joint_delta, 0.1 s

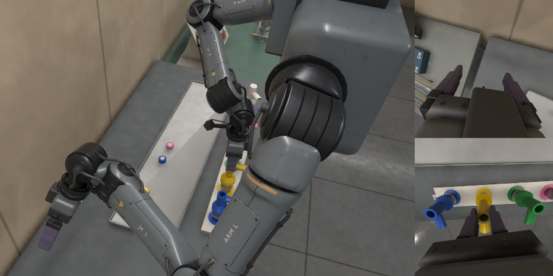R joints 66 21 -124 129 -70 -44 10, 155 -119 146, 0 0 -100, 13 -99 0, 28. L joints 12 29 -34 106 32 -95 8, 502 298 221, 33 35 -88, 16 -94 -31, 94. Torso joints 651. Base. Camera 100 701 1010, 12 -72 -68, -96 -25 9

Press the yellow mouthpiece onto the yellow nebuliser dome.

R498503498495507499485472 B500500500
